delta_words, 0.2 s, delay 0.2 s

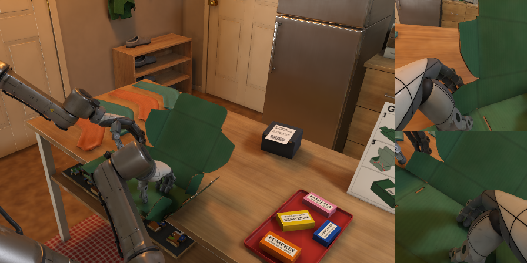R -116 680 804, -12 99 10, 58 -1 82, 51, tips 13 17 134, 25 84 135, 6 84 135, -11 85 131. L -201 648 994, 44 72 -54, -70 -10 -70, 52, tips 13 -17 134, 25 -86 136, 6 -84 135, -11 -86 131. Base. Camera 700, 1 50 86, 100 -3 0

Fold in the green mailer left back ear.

R down 7 near 1 tipnear 1 tipleft 1 open 5t500500500i500500500m500510502 L left 28 up 13 near 54 tipaway 1 ccw 1 close 1t500500500i499502500m500500500r500500500 B500500500
